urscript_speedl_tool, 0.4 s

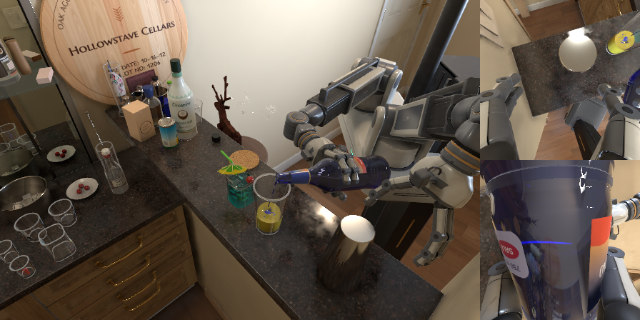R 241 484 460, 34 2 -94, 15 -99 3, 34, tips 0 -31 144, 12 20 144, -12 20 143. L 286 447 321, -39 91 -14, -35 0 94, 119, tips 0 69 145, 12 -67 147, -12 -67 147. Camera 634, 0 66 75, 100 0 0

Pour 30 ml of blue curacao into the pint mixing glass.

speedl(in_tool([0.000, 0.000, 0.000, 0.00, 0.00, 0.00]), a=5) # right
rq_move(217) # right
set_thumb([0.000, 0.000, 0.000]) # right
set_index([0.000, 0.000, 0.000]) # right
set_middle([0.000, 0.000, 0.000]) # right
speedl(in_tool([0.000, 0.000, 0.000, 0.00, 0.00, 0.00]), a=5) # left
rq_move(14) # left
set_thumb([0.000, 0.000, 0.000]) # left
set_index([0.000, 0.000, 0.000]) # left
set_middle([0.000, 0.000, 0.000]) # left
